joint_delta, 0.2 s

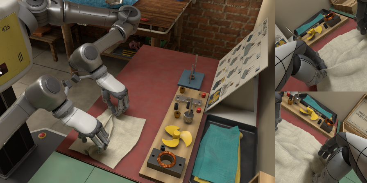R joints 69 53 -83 141 32 -89 107, 523 -88 44, 3 7 -100, 100 0 3, 51, tips 13 17 134, 25 84 135, 7 84 135, -11 85 131. L joints 67 49 -82 140 32 -93 106, 520 75 37, 3 -5 -100, -100 0 -3, 0, tips 18 -48 132, 24 -62 135, 7 -62 133, -11 -59 132. Torso joints 564. Base. Camera 854 -514 677, -30 72 -63, 92 39 1

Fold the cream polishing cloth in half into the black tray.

R498499499498497501499501t499499500i500501500m500500500r500500500 Lt502481491i498515494m500502499r500500500 B500500500
